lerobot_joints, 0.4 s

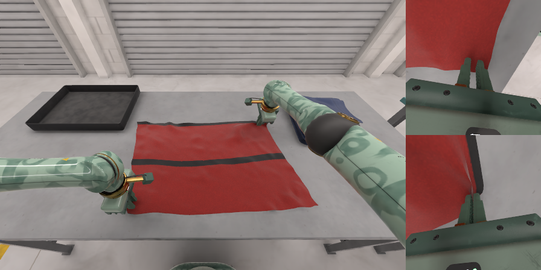R joints 79 10 -70 16 88 -73 -65, 696 -270 821, 24 0 -97, 97 2 24, 3. L joints 77 58 -104 130 86 -89 14, 326 229 821, 0 0 -100, -100 0 0, 12. Torso joints 317. Base. Head 0 49. Camera 153 0 1350, 66 0 -75, 0 -100 0
{"right_j1.pos": 78.7, "right_j2.pos": 9.6, "right_j3.pos": -70.4, "right_j4.pos": 15.5, "right_j5.pos": 88.1, "right_j6.pos": -73.4, "right_j7.pos": -64.8, "right_grip.pos": 3, "left_j1.pos": 77.2, "left_j2.pos": 57.6, "left_j3.pos": -104.1, "left_j4.pos": 130.2, "left_j5.pos": 86.3, "left_j6.pos": -88.6, "left_j7.pos": 14.3, "left_grip.pos": 11, "t1.pos": 316.8, "forward.pos": 0.0, "left.pos": 0.0, "turn_left.pos": 0.0, "pan.pos": -0.1, "tilt.pos": 48.7}

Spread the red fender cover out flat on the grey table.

{"right_j1.pos": 78.0, "right_j2.pos": 10.6, "right_j3.pos": -70.6, "right_j4.pos": 17.6, "right_j5.pos": 87.8, "right_j6.pos": -73.4, "right_j7.pos": -63.6, "right_grip.pos": 5, "left_j1.pos": 76.4, "left_j2.pos": 58.0, "left_j3.pos": -104.0, "left_j4.pos": 129.7, "left_j5.pos": 85.2, "left_j6.pos": -87.3, "left_j7.pos": 13.1, "left_grip.pos": 11, "t1.pos": 316.8, "forward.pos": 0.0, "left.pos": 0.2, "turn_left.pos": 0.0, "pan.pos": -0.3, "tilt.pos": 48.7}
